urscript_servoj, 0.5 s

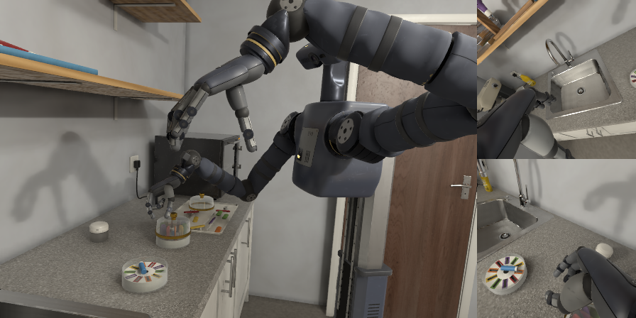R joints 26 22 -23 106 37 -76 42, 562 -96 138, -4 50 -86, 100 0 -5, 15, tips 15 26 124, 15 68 125, 6 44 74, -10 40 66, -22 39 60. L joints 15 103 11 113 97 -74 26, 444 419 421, 0 0 -100, -100 0 0, 96, tips 15 12 123, 21 -106 124, 4 -106 125, -13 -107 122, -28 -104 102. Torso joints 840. Base. Camera 491 898 463, -17 -98 -13, -98 17 5
servoj([0.4586, 0.3808, -0.3935, 1.8559, 0.6422, -1.3286, 0.7387]) # right
rq_move(215) # right
set_thumb([0.015, 0.026, 0.124]) # right
set_index([0.015, 0.068, 0.125]) # right
set_middle([0.006, 0.044, 0.074]) # right
set_ring([-0.010, 0.040, 0.066]) # right
set_little([-0.022, 0.039, 0.060]) # right
servoj([0.2615, 1.8064, 0.1835, 1.9682, 1.6955, -1.2956, 0.4468]) # left
rq_move(0) # left
set_thumb([0.015, 0.012, 0.123]) # left
set_index([0.021, -0.106, 0.124]) # left
set_middle([0.004, -0.106, 0.125]) # left
set_ring([-0.013, -0.107, 0.122]) # left
set_little([-0.028, -0.104, 0.102]) # left
set_torso([0.840])
set_base([0.000, 0.000, 0.0000])

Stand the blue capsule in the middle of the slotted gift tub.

servoj([0.6134, 0.2153, -0.5883, 1.4947, 0.7941, -1.0380, 0.5262]) # right
rq_move(214) # right
set_thumb([0.015, 0.025, 0.125]) # right
set_little([-0.021, 0.039, 0.060]) # right
servoj([0.2577, 1.8102, 0.1867, 1.9681, 1.6987, -1.2937, 0.4480]) # left
set_base([0.000, 0.000, -0.0001])
